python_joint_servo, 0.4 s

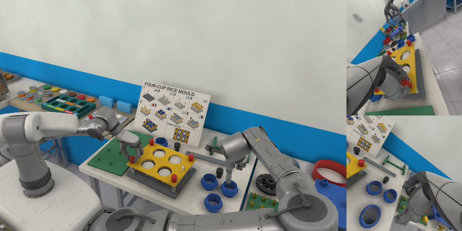R joints 92 89 -88 110 -102 55 -131, 591 -330 187, 0 0 -100, 100 -1 0, 77, tips 11 5 134, 26 97 136, 7 98 135, -11 43 71. L joints 47 56 -42 133 71 -70 13, 525 112 104, 2 -1 -100, -42 91 -2, 12, tips 16 -35 133, 26 -64 135, 6 -63 134, -11 -47 60. Torso joints 664. Base. Camera -171 -496 893, 74 42 -52, 51 -86 3
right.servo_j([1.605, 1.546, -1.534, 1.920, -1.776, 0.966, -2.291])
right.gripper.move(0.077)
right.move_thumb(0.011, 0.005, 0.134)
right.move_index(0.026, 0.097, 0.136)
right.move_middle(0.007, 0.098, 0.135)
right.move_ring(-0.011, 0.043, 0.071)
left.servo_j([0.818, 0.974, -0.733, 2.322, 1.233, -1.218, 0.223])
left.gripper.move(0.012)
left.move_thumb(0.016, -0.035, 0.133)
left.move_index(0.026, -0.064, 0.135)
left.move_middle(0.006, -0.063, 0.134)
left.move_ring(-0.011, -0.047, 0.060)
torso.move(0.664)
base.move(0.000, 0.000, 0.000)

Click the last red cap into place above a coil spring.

right.servo_j([1.606, 1.544, -1.533, 1.913, -1.771, 0.968, -2.297])
right.move_index(0.026, 0.098, 0.136)
right.move_middle(0.007, 0.097, 0.135)
right.move_ring(-0.011, 0.044, 0.071)
left.servo_j([0.815, 0.965, -0.748, 2.311, 1.230, -1.222, 0.221])
left.gripper.move(0.000)
left.move_thumb(0.024, -0.085, 0.102)
left.move_index(0.020, -0.038, 0.122)
left.move_middle(0.005, -0.039, 0.121)
torso.move(0.663)
